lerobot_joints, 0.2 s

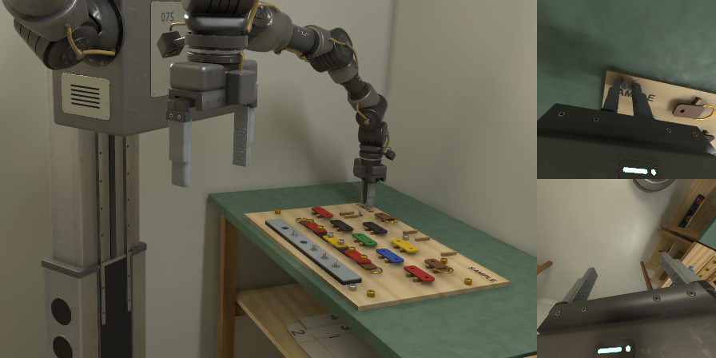R joints -37 137 35 107 -67 30 142, 485 -407 425, 0 0 -100, 0 100 0, 110. L joints 41 81 -109 52 -25 28 -44, 191 806 29, 0 0 -100, 82 -57 0, 21. Torso joints 925. Base. Camera 941 -1050 627, -49 83 -27, 85 52 5
{"right_j1.pos": -37.5, "right_j2.pos": 136.9, "right_j3.pos": 35.3, "right_j4.pos": 106.7, "right_j5.pos": -66.7, "right_j6.pos": 30.2, "right_j7.pos": 142.0, "right_grip.pos": 100, "left_j1.pos": 40.9, "left_j2.pos": 80.9, "left_j3.pos": -109.5, "left_j4.pos": 52.1, "left_j5.pos": -24.5, "left_j6.pos": 28.3, "left_j7.pos": -43.8, "left_grip.pos": 19, "t1.pos": 925.0, "forward.pos": 0.0, "left.pos": 0.0, "turn_left.pos": 0.0}

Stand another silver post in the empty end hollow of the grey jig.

{"right_j1.pos": -37.4, "right_j2.pos": 136.9, "right_j3.pos": 35.3, "right_j4.pos": 106.7, "right_j5.pos": -66.7, "right_j6.pos": 30.2, "right_j7.pos": 142.0, "right_grip.pos": 100, "left_j1.pos": 40.7, "left_j2.pos": 80.8, "left_j3.pos": -109.4, "left_j4.pos": 51.9, "left_j5.pos": -24.5, "left_j6.pos": 28.4, "left_j7.pos": -43.3, "left_grip.pos": 1, "t1.pos": 925.0, "forward.pos": 0.0, "left.pos": 0.0, "turn_left.pos": 0.0}
